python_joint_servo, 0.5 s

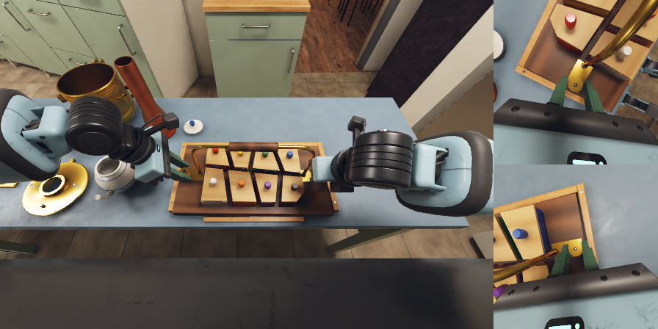R joints 91 50 -72 137 47 -95 79, 440 -187 782, 41 1 -91, 1 -100 -1, 23. L joints 116 56 -96 125 81 -59 -5, 445 158 784, 12 -38 -92, -96 -28 -1, 31. Torso joints 314. Base. Head 0 58. Camera 211 0 1199, 52 0 -85, 0 -100 0
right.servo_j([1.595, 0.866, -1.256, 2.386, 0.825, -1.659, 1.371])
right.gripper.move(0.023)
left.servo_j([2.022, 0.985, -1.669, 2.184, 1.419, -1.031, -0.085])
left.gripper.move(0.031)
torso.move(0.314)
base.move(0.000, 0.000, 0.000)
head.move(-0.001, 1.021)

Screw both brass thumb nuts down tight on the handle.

right.servo_j([1.595, 0.870, -1.251, 2.385, 0.833, -1.651, 1.369])
right.gripper.move(0.000)
left.servo_j([1.980, 0.917, -1.653, 2.340, 0.997, -1.245, 0.968])
left.gripper.move(0.030)
head.move(-0.002, 1.020)
